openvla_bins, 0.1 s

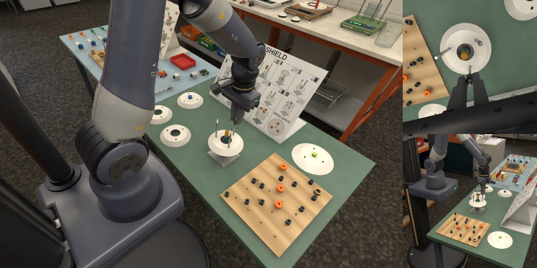R 114 -50 719, -2 70 72, -63 -56 53, 13. Base. Camera 644, 2 -69 -72

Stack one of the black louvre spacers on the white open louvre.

128 135 136 128 128 128 21 128 128 128
